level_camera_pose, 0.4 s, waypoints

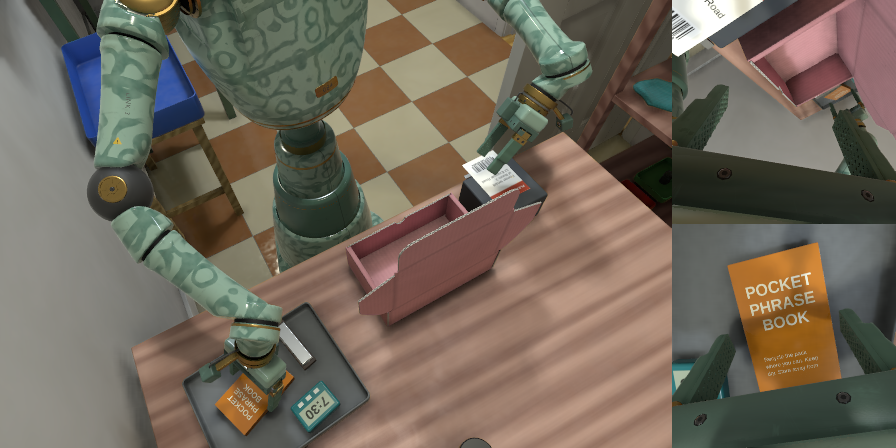R -237 879 190, -23 94 -26, -76 -1 65, 94. L 244 736 593, -58 71 -40, -4 -51 -86, 94. Base. Camera 930, -8 85 52, 100 9 0
R441720297477594474424499565094 L561684398442571460496449414094 B500500500

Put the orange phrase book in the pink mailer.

R441727298477594474424499565094 L563683399444573460465436432094
